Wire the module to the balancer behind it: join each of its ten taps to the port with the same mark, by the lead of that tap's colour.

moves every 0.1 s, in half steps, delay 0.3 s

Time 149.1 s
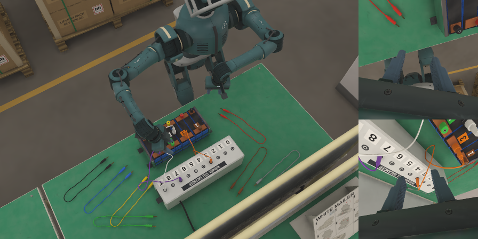C563 R482845389538592503493500600045e423806451 L532853461488597520401491486045e598803497

R555504546500494528500e535470484 L568582503549438520500
R555504546500496528500e539466485 L560588502544438525500
R553504548500496526500e543470483 L550592504540440529500
R547506545500496524500e545474483 L530596506532450530500
R541506539498496522500e543476487 L511596509522462526500
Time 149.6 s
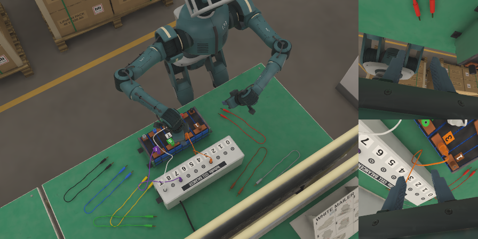C563 R496846401513599505489497599045e431799447 L551875462454576545428497431045e612825502

R528502526499498514500 L495574512511478515500
R515500515499498508500 L485548511504492504500
R506502506 L487522507500498500500
hold
L500500500
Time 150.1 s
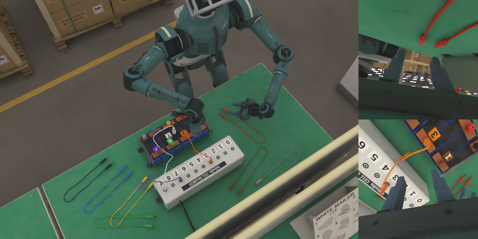C563 R505847410496600503486496599045e441794444 L554896464428557540452501412045e617844510

hold
hold
hold
L486514505500500500490
L473528508500500500482
L475530508
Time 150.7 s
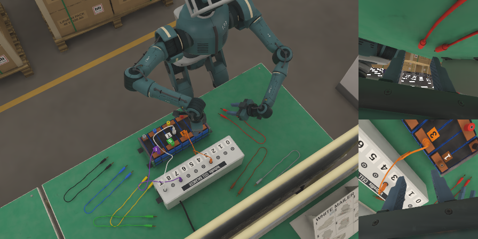C563 R505847410496600504486496599045e441794444 L553897464428557539452500412045e617844510

L486524505498498500500
L494518502
L498512500
hold
hold
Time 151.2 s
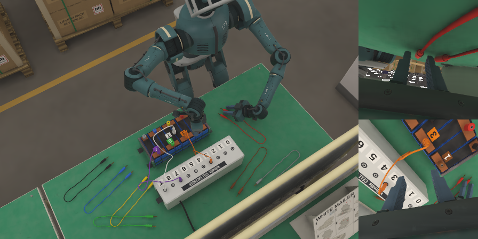C563 R505847410496600504486496599045e441794444 L548904466428558538453500412027e615848510

R500500500 L500502500500500500473
hold
hold
hold
hold
